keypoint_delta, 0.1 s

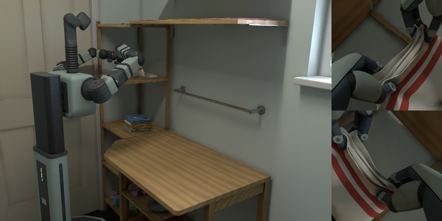R -172 245 2192, 43 70 57, 36 -71 61, 0, tips 15 38 102, 18 51 106, 4 47 104, -11 43 103. L -239 245 2280, 68 71 18, -70 70 -13, 0, tips 14 -37 101, 17 -51 105, 3 -49 105, -11 -45 102. Base. Camera 726, 0 25 97, 100 -1 0

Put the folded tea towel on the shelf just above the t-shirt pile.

R496504498501500499501500499t500514493i498484494m500496498r500501500 L496504498503497501497503500t501488494i500512495m500505498r500500500 B500500500
